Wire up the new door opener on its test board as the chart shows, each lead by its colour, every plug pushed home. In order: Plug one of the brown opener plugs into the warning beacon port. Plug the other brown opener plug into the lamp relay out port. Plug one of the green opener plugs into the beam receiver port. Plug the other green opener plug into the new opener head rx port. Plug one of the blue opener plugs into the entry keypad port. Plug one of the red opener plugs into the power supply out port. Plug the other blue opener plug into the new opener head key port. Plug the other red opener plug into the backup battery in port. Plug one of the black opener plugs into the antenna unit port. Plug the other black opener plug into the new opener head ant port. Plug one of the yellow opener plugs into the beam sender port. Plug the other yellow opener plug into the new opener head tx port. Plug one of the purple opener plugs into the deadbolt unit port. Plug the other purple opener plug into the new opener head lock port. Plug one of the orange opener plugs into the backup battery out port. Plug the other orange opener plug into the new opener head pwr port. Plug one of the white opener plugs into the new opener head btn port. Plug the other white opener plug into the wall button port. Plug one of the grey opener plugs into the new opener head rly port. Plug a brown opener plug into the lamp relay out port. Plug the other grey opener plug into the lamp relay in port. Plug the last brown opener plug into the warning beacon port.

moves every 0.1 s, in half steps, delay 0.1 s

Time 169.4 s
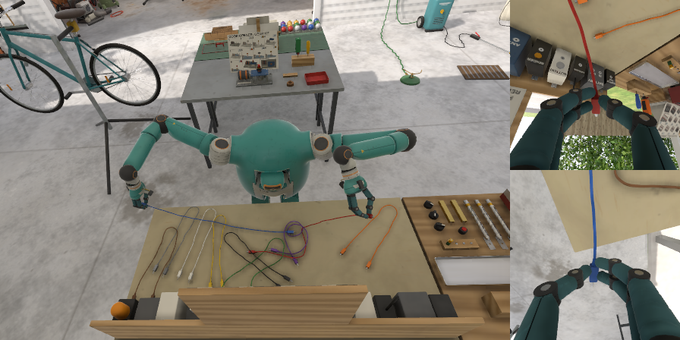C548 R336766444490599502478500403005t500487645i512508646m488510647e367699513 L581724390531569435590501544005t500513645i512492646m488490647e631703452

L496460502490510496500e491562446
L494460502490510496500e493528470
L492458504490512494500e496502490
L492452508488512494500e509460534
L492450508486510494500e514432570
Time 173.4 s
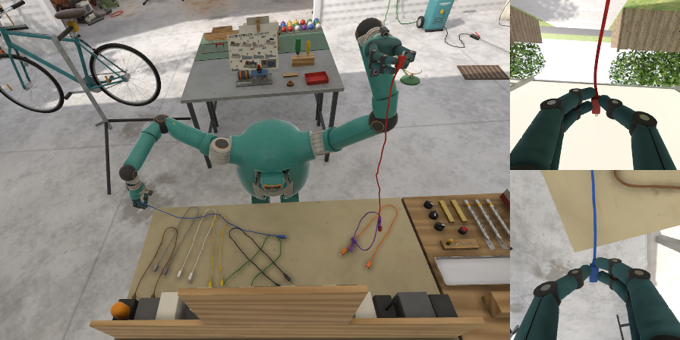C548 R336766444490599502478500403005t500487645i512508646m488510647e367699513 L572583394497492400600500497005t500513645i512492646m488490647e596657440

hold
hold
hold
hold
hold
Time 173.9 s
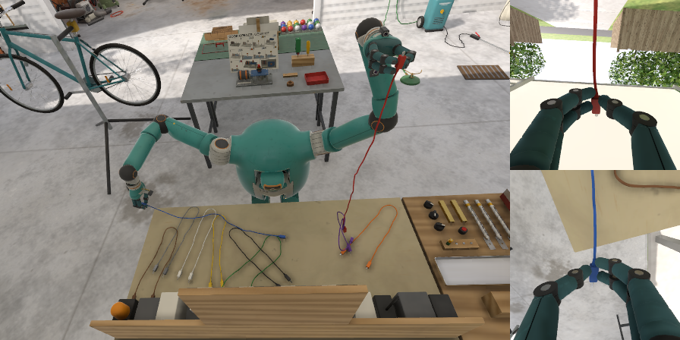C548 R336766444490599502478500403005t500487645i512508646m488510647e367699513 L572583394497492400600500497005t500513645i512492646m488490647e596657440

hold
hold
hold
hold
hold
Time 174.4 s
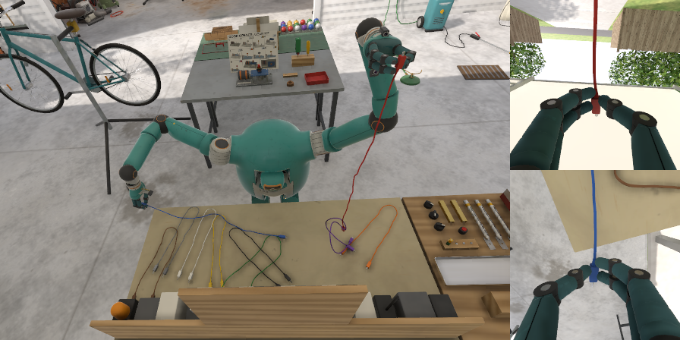C548 R336766444490599502478500403005t500487645i512508646m488510647e367699513 L572583394497492400600500497005t500513645i512492646m488490647e596657440

hold
hold
hold
hold
hold
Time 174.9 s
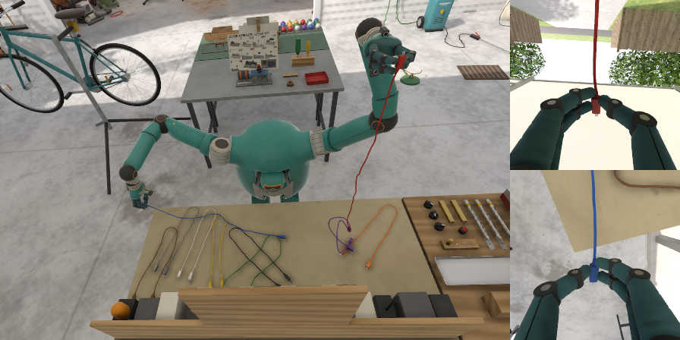C548 R336766444490599502478500403005t500487645i512508646m488510647e367699513 L572583394497492400600500497005t500513645i512492646m488490647e596657440

hold
hold
hold
hold
hold
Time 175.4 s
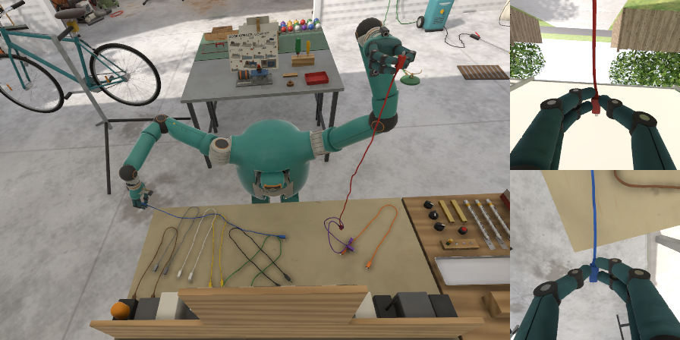C548 R336766444490599502478500403005t500487645i512508646m488510647e367699513 L572583394497492400600500497005t500513645i512492646m488490647e596657440

hold
hold
hold
hold
hold
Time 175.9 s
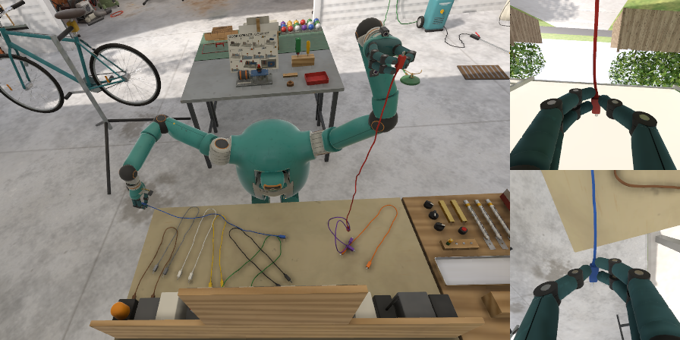C548 R336766444490599502478500403005t500487645i512508646m488510647e367699513 L572583394497492400600500497005t500513645i512492646m488490647e596657440

hold
hold
hold
hold
hold
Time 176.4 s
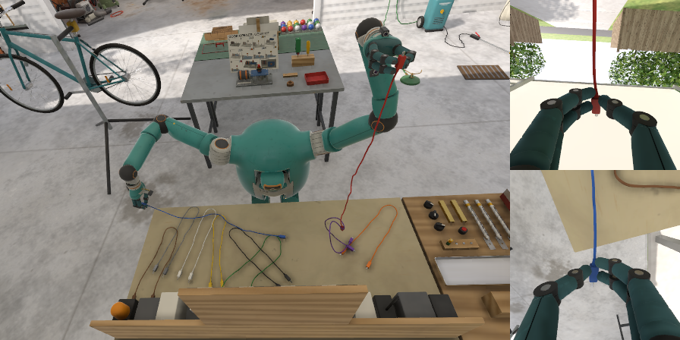C548 R336766444490599502478500403005t500487645i512508646m488510647e367699513 L572583394497492400600500497005t500513645i512492646m488490647e596657440

hold
hold
hold
hold
hold
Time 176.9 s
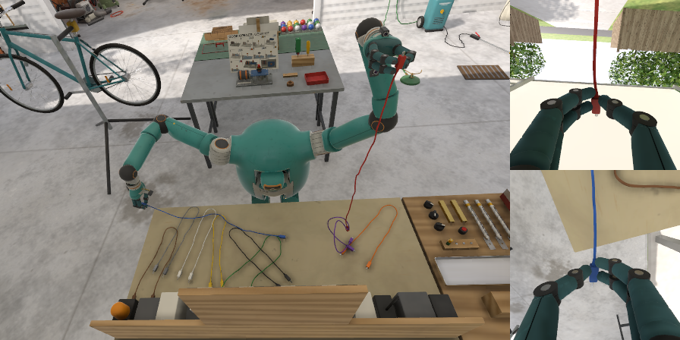C548 R336766444490599502478500403005t500487645i512508646m488510647e367699513 L572583394497492400600500497005t500513645i512492646m488490647e596657440

hold
hold
hold
hold
hold
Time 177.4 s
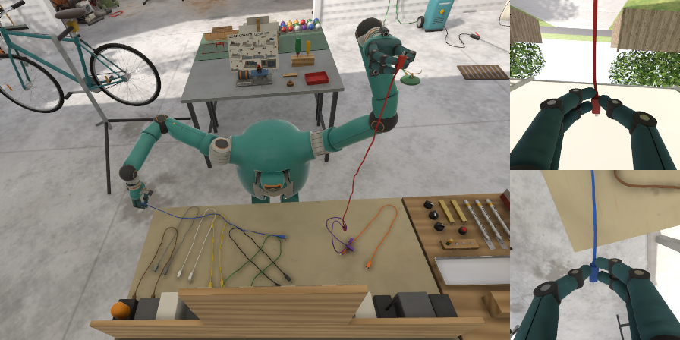C548 R336766444490599502478500403005t500487645i512508646m488510647e367699513 L572583394497492400600500497005t500513645i512492646m488490647e596657440

R516500480500486500500
R533500453500470500500
R550502429498456500500
R564502410498446500500
R570504400498438500500e476502429
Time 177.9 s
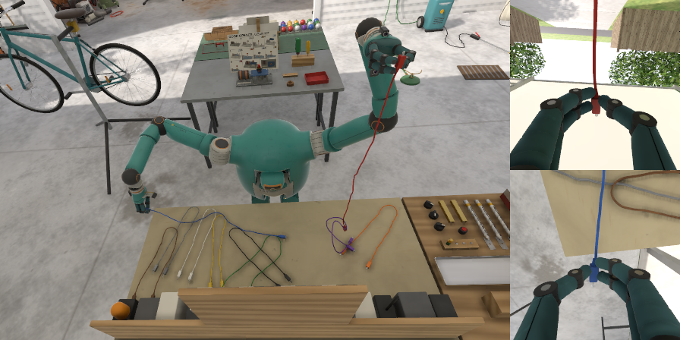C548 R344766432489599499504499400005t500487645i512508646m488510647e364698504 L572583394497492400600500497005t500513645i512492646m488490647e596657440

R573506396498434498500e478504419
R573506396498436498500
R573508396498436498500
R571510396498436498500
R571514396498434498500
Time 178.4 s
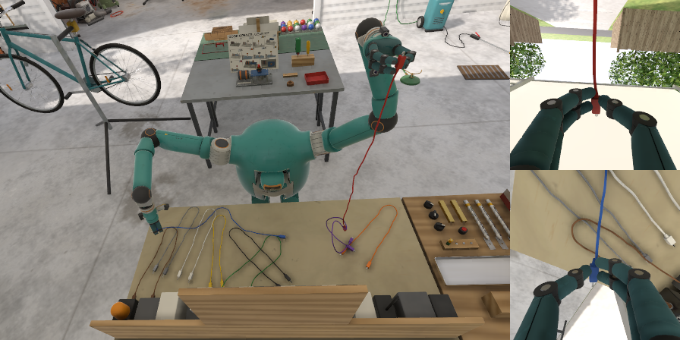C548 R364768403494599492561498421005t500487645i512508646m488510647e360697478 L572583394497492400600500497005t500513645i512492646m488490647e596657440

R571516396498436498500
R571518396498438498500
R571522396498438498500
R570524398498438500500e537508391
R566524400498440500500e543510397
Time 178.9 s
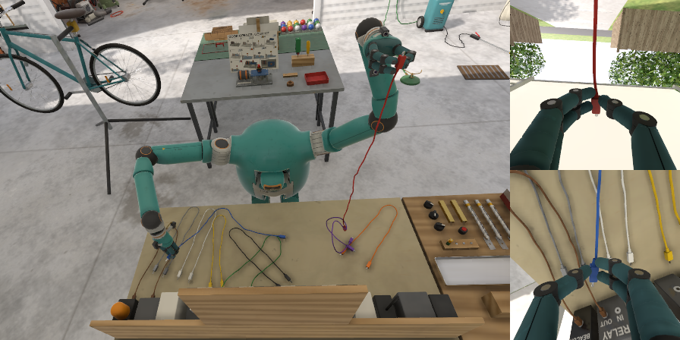C548 R384773374501600490595496470005t500487645i512508646m488510647e366699447 L572583394497492400600500497005t500513645i512492646m488490647e596657440

R558522405498446498500e548518403
R542526421500462498500e544524421
R526524433498476500500e539522439
R511524446498488500500
R503524458
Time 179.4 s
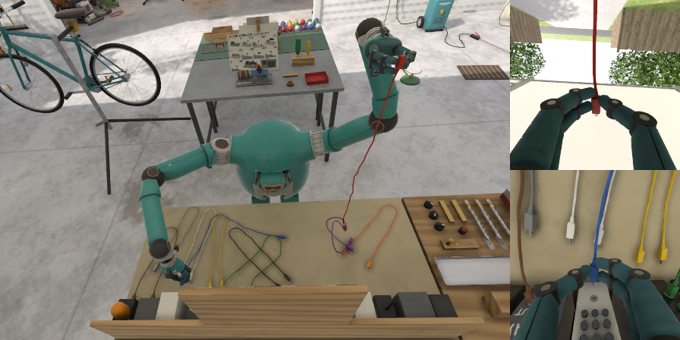C548 R397780351506599492600495508005t500487645i512508646m488510647e378705426 L572583394497492400600500497005t500513645i512492646m488490647e596657440

R501512474498498500500
R500504492
hold
hold
hold
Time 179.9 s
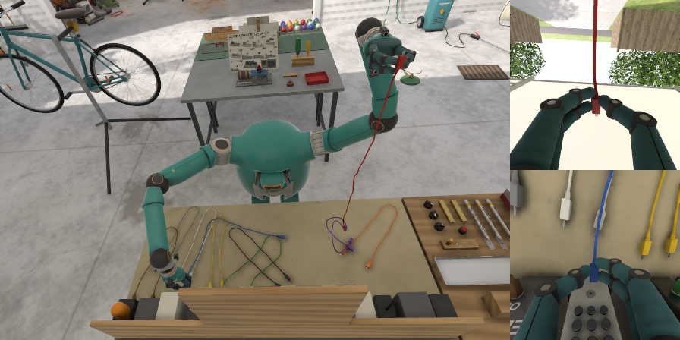C548 R397783347506599491599495510005t500487645i512508646m488510647e380707424 L572583394497492400600500497005t500513645i512492646m488490647e596657440

hold
R498500492
R496498484
R496498482502498500500
R498500484
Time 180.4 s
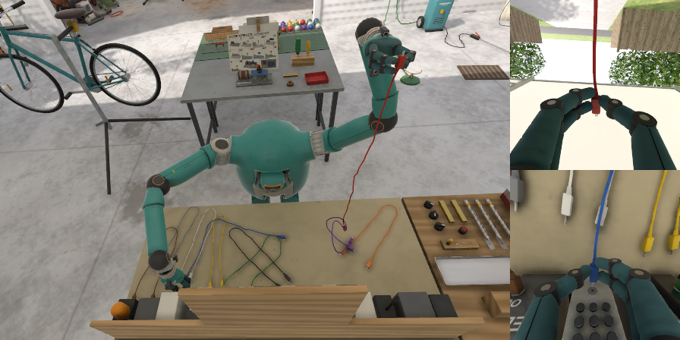C548 R396782344506599492599494510005t500487645i512508646m488510647e382708422 L572583394497492400600500497005t500513645i512492646m488490647e596657440

R500502488500500502500
R500502490
R500500490
R500500486
R497500476
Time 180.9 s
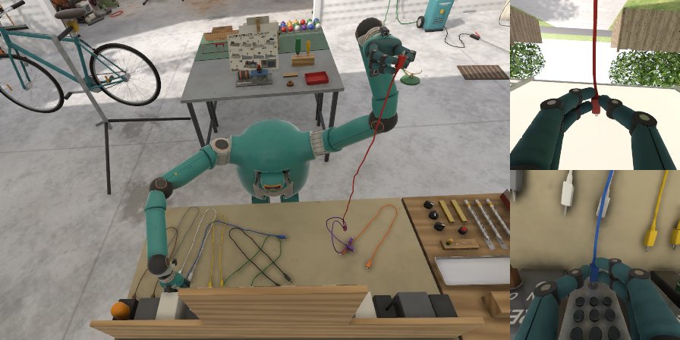C548 R396783341506600492599495510005t500487645i512508646m488510647e384709419 L572583394497491400600500497005t500513645i512492646m488490647e596657440

R499500470
R499500474
hold
hold
hold
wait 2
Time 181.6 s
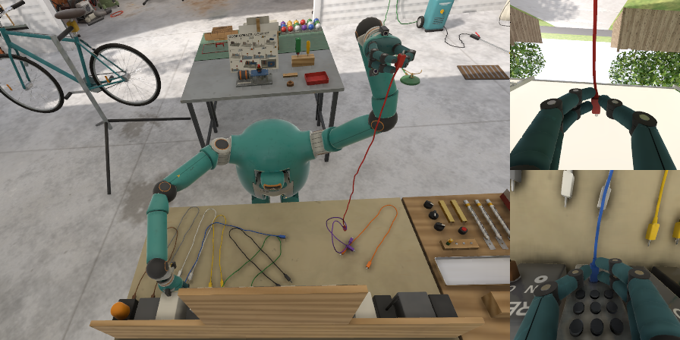C548 R396782339506600493599495510005t500487645i512509646m488510647e387711416 L572583395497491400600500497005t500513645i512492646m488490647e596657440

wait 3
R500500494
R500500502m500483492
R500500502t500514494i500491496m500489495
R500500502t500502498i500502499m500500498
Rt500494501i500510501m500508500
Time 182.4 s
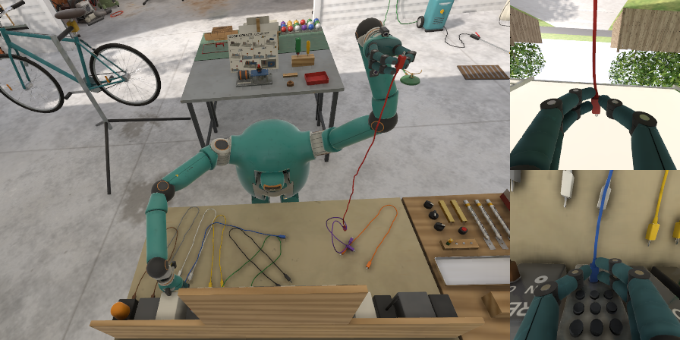C548 R396782339506599492599495510007t500487645i512509646m488511647e386710417 L572583394497492400600500497005t500513645i512493646m488490647e596657440

Rt500493501i500510501m500509500
Rt500493501i500510501m500508500
Rt500496500i500504500m500504500
Rt500499500m500501500
hold
hold
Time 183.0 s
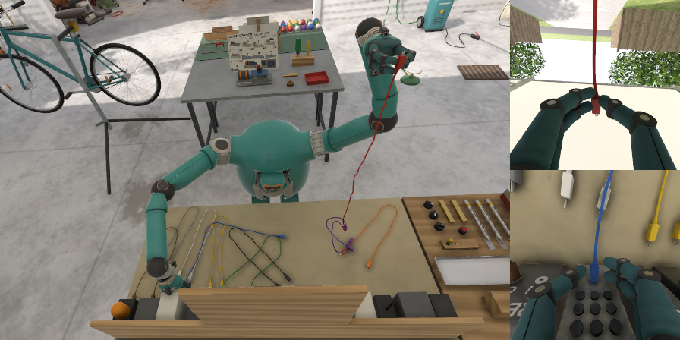C548 R396782340506599492599495510023t500480646i512519647m488520646e386710418 L572583394497492400600500497005t500513645i512493646m488490647e596657440

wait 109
R500478506
R500458518
R505452546500498500500e467458541
R520462574500494500500e453456561
R554476579500482498500e461468553
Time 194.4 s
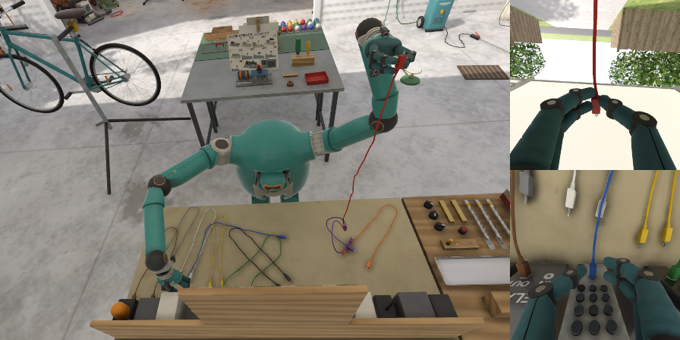C548 R397774347505599491599496511023t500480646i512519647m488520646e379702426 L572583394497492400600500497005t500513645i512493646m488490647e596657440

R588490572502470498500e481476532
R608498565502464500500
R613500559502460500500
R613502557502460500500
R615502557502460500500e523492475
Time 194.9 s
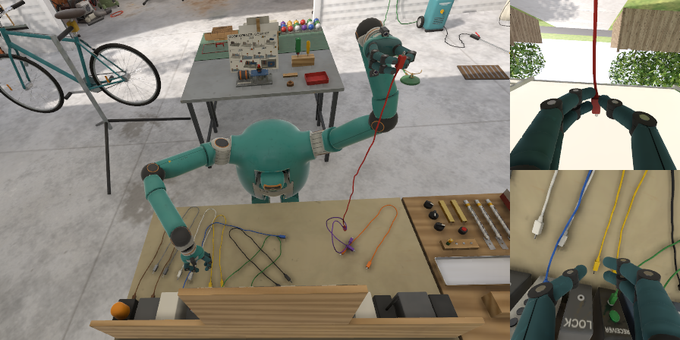C548 R423772366508600494591495541023t500480646i512519647m488520646e377698429 L572583394497492400600500497005t500513645i512493646m488490647e596657440

R613502557502460500500e529488471
R613502557502462500500e535492465
R615502557502462498500e543496459
R613500557500462498500e551496457
R613500557500460500500e561494452
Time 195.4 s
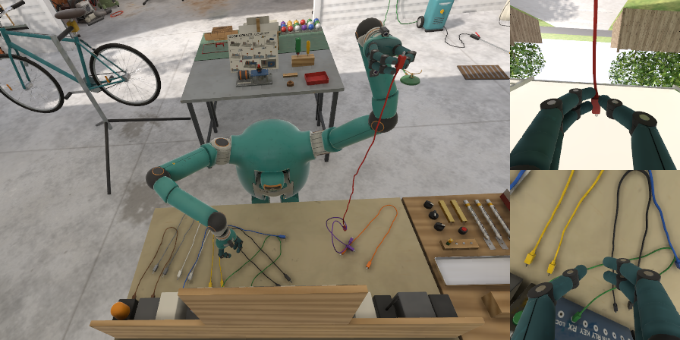C548 R455773382509600498570495572023t500480646i512519647m488520646e389696419 L572583394497492400600500497005t500513645i512493646m488490647e596657440

R613502557502460500500e571496450
R613504557502462500500e581500450
R611502557500462498500e589498456
R605516557500464500500
R597526552500468500500
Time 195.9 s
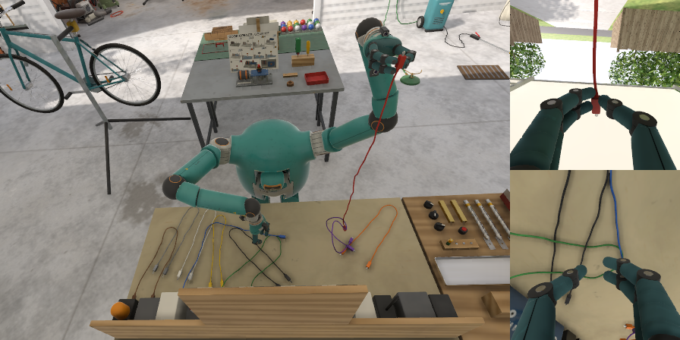C548 R486774398509600501539495592023t500480646i512519647m488520646e412696406 L572583394497492400600500497005t500513645i512493646m488490647e596657440

R573532540502476498500
R547530529502484498500
R522518515500492498500
hold
R498500500500500500500
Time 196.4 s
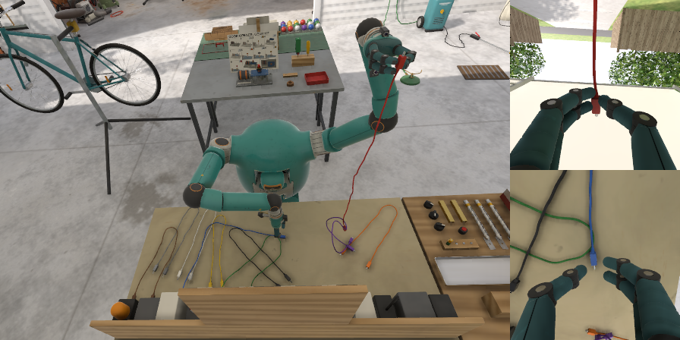C548 R501780406509600503523495597023t500480646i512519647m488520646e424700401 L572583394497492400600500497005t500513645i512493646m488490647e596657440

hold
hold
hold
hold
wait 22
R510520496500498498500
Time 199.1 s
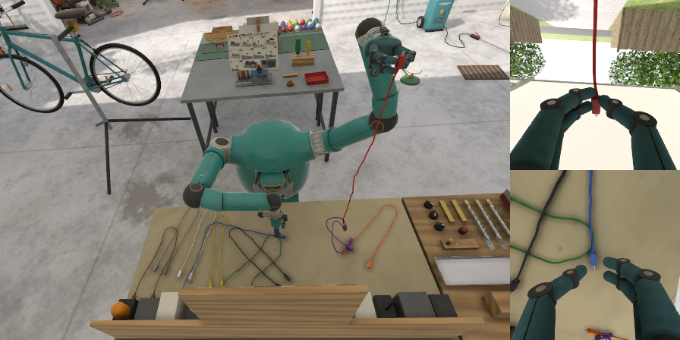C548 R501780406508600503523495597023t500480646i512519647m488520646e424700401 L572583394497492400600500497005t500513645i512493646m488490647e596657440

R520542494498496496500e518522492
R516554496e518528492
R504550498e510530494
R488536502e492520498
R476522507e480510500
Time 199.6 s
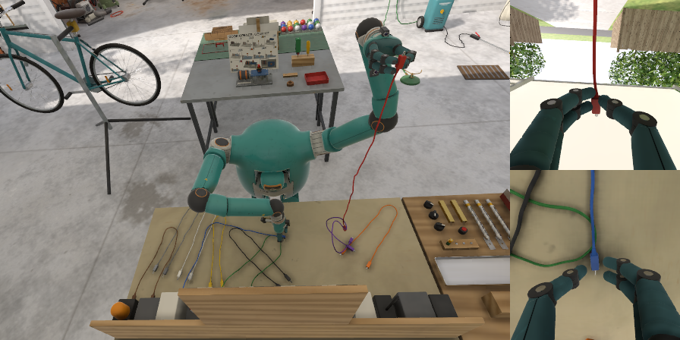C548 R503792405510599503521495598023t500480646i512519647m488520646e427707400 L572583394497492400600500497005t500513645i512493646m488490647e596657440

R484508502e486502502
Re496502500
hold
R500504500502500500500
hold
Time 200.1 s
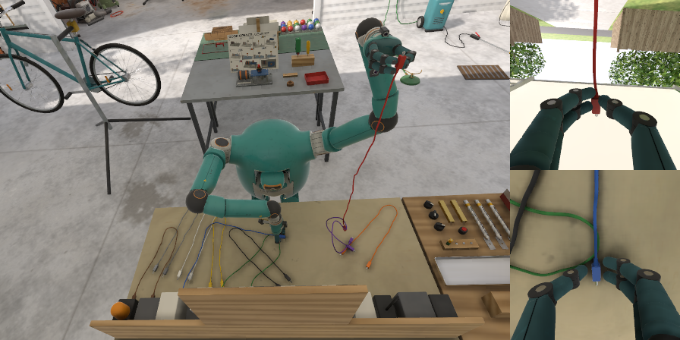C548 R501793406510599502521496598022t500481645i512519647m488520646e425707400 L572583394497492400600500497005t500513645i512493646m488490647e596657440

hold
hold
Rt500498501
hold
hold
hold
hold
Rt500497501
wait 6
Rt500497502
hold
hold
Rt500496501
hold
R498506502
R498508502502504500500
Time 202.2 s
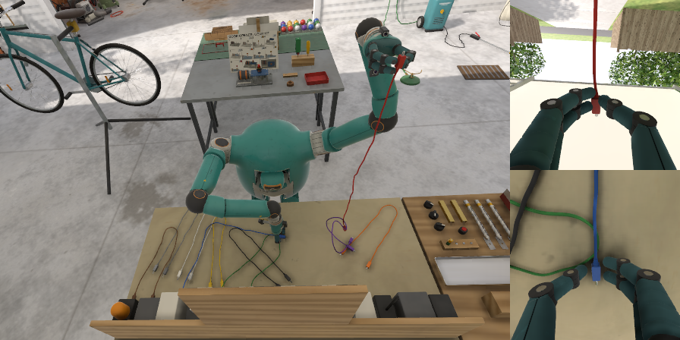C548 R501793406510599502521495598022t500480646i512519647m488520646e425707400 L572583394497492400600500497005t500513645i512493646m488490647e596657440

R498510502t500504500i500495500m500495500
Rt500505500
R496510502502502502500t500505500i500495500m500495500
Rt500499500i500495500m500495500
Rt500499500i500495500m500495500
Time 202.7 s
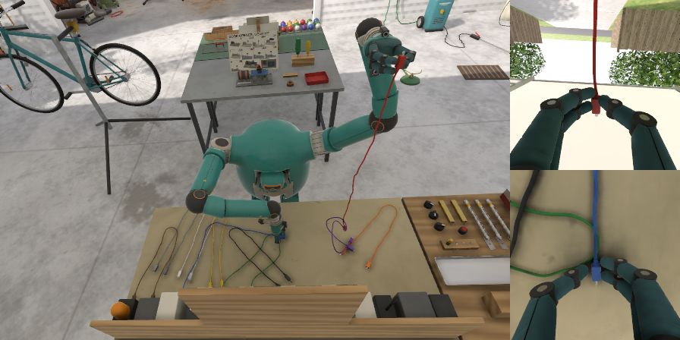C548 R501793405510599502523496597015t500482646i512515647m488515647e425707400 L572583394497492400600500497005t500513645i512493646m488490647e596657440

Ri500495500m500495500
Ri500495500m500495500
Ri500495500m500495500
Ri500495500m500495500
Ri500494500m500494500
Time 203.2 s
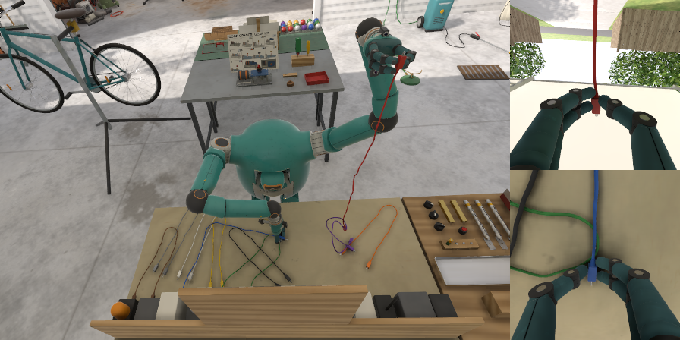C548 R501793406510599502523496597010t500481645i512508647m488508647e425707400 L572583394497492400600500497005t500513645i512493646m488490647e596657440

R496508504t500502500i500497499m500497499
Rt500508498i500494497m500494497
Rt500514495i500490495m500491495
Rt500515495i500490495m500490495
hold
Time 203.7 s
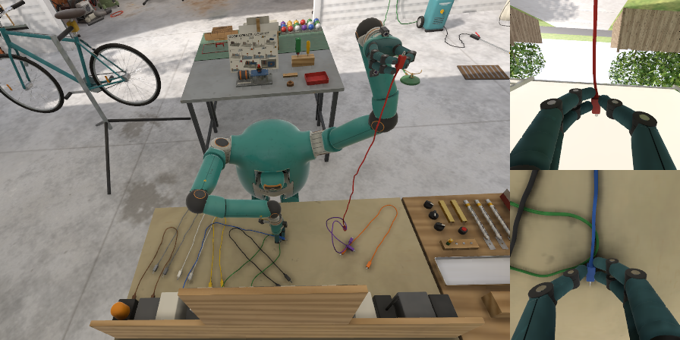C548 R501793406510599502523496597007t500481645i512505647m488506646e425707400 L572583394497492400600500497005t500513645i512493646m488490647e596657440

hold
hold
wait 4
R496486506t500516494i500489495m500489495
R496462504t500521491i500485492m500485492
R496444490500506498500t500521491m500484492
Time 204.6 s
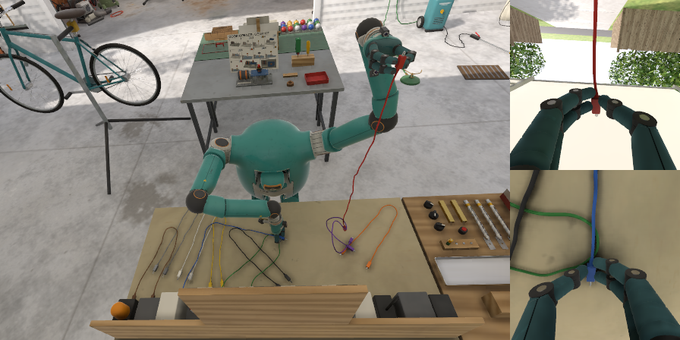C548 R500791406510599503523495597006t500482645i512505646m488506647e424705400 L572583394497492400600500497005t500513645i512493646m488490647e596657440

R491440478500516498500i500484492
R481442454500532500500e472462515
R470444431500548500500e466464517
R464452419502558500500e464472517
R462462413500560498500
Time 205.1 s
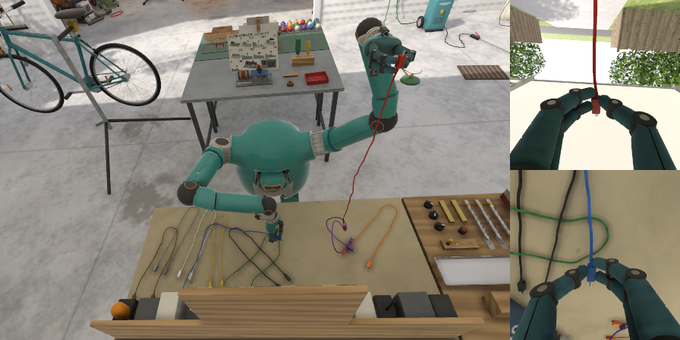C548 R495775394511599499550495586006t500483645i512505646m488506647e416696404 L572583394497492400600500497005t500513645i512493646m488490647e596657440

R462476409498562498500
R460492409500562500500
R460510409500562500500e498506498
R464524409498562500500e506512494
R468532413498554500500e510520492
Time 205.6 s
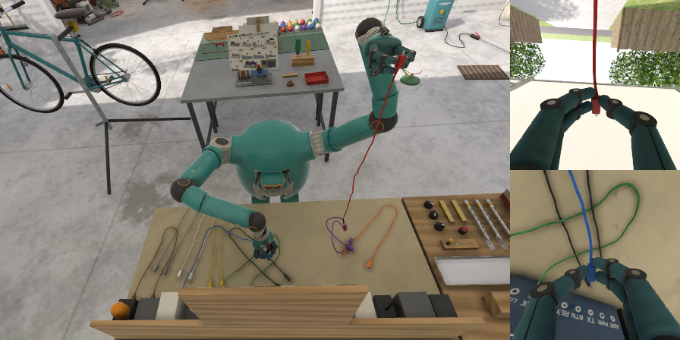C548 R484772369510599493590495543006t500483645i512505646m488506647e413697405 L572583394497492400600500497005t500513645i512493646m488490647e596657440

R470534419498546500500e516524490
R480532434498532500500
R489530446498520500500
R495526452498510500500
R497522460
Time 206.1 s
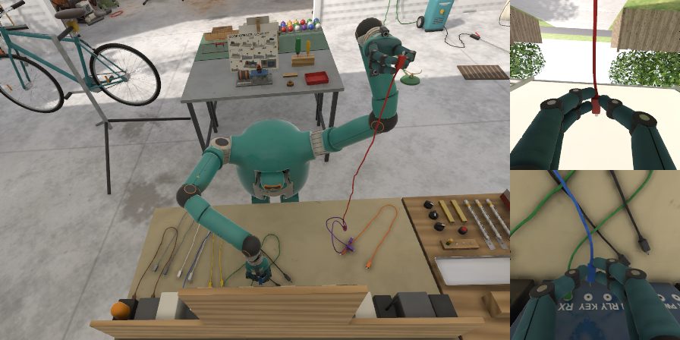C548 R478781349506599489599495511006t500483645i512505646m488506647e419704402 L572583394497492400600500497005t500513645i512493646m488490647e596657440

R497512478
R500504494
hold
hold
hold
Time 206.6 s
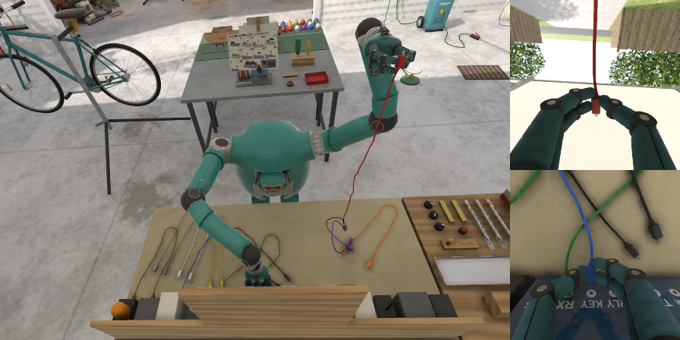C548 R478783345506599488599495511006t500483645i512505646m488506647e420706401 L572583394497492400600500497005t500513645i512493646m488490647e596657440

hold
hold
R502498492500502500500
R504496486
R504498484500502500500
R502500486
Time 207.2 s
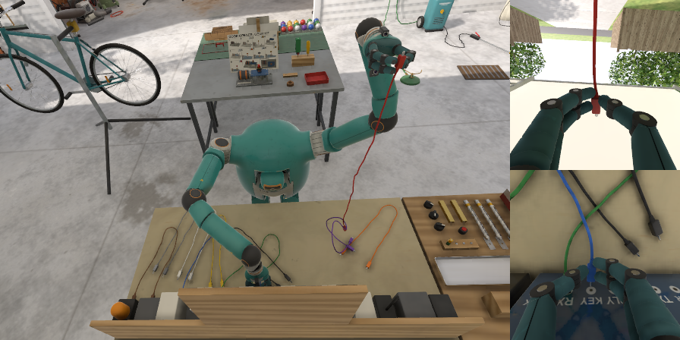C548 R478782343506599488599495510006t500483645i512505646m488506647e422707400 L572583394497492400600500497005t500513645i512493646m488490647e596657440

R500502488
R500504490
R500502490
R500498486
R499500476
